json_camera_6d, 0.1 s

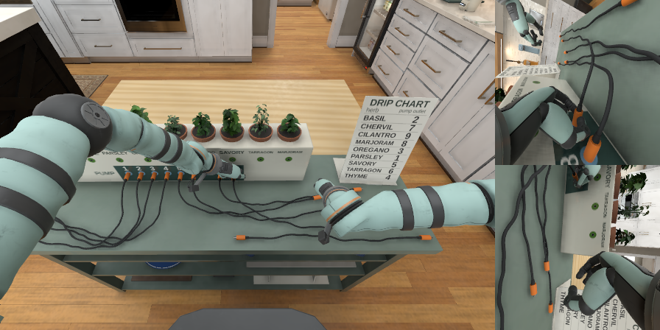R 236 84 605, 57 28 77, -45 -68 58, 8, tips 15 25 91, 15 54 92, 5 37 62. L -47 40 741, 4 23 97, -100 -6 6, 1, tips 17 -30 89, 15 -50 91, 6 -38 53. Base. Head 0 45. Camera 1412, 0 -65 -76
{"right": {"position": [0.236, 0.084, 0.605], "rotation": [-0.682, 0.682, 0.263, -0.452, -0.676, 0.581], "gripper": 0.008, "thumb": [0.015, 0.025, 0.091], "index": [0.015, 0.054, 0.092], "middle": [0.005, 0.037, 0.062]}, "left": {"position": [-0.047, 0.040, 0.741], "rotation": [-0.073, 0.970, -0.230, -0.996, -0.062, 0.056], "gripper": 0.001, "thumb": [0.017, -0.030, 0.089], "index": [0.015, -0.050, 0.091], "middle": [0.006, -0.038, 0.053]}, "base": [0.000, 0.000, 0.000], "head": [0.000, 0.778]}

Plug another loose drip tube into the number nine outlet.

{"right": {"position": [0.236, 0.084, 0.605], "rotation": [-0.683, 0.682, 0.262, -0.452, -0.676, 0.582], "gripper": 0.009, "thumb": [0.016, 0.025, 0.090], "index": [0.015, 0.054, 0.092], "middle": [0.005, 0.037, 0.063]}, "left": {"position": [-0.048, 0.035, 0.746], "rotation": [-0.088, 0.970, -0.229, -0.995, -0.074, 0.066], "gripper": 0.000, "thumb": [0.017, -0.046, 0.080], "index": [0.019, -0.033, 0.080], "middle": [0.006, -0.037, 0.053]}, "base": [0.000, 0.000, 0.000], "head": [-0.001, 0.777]}
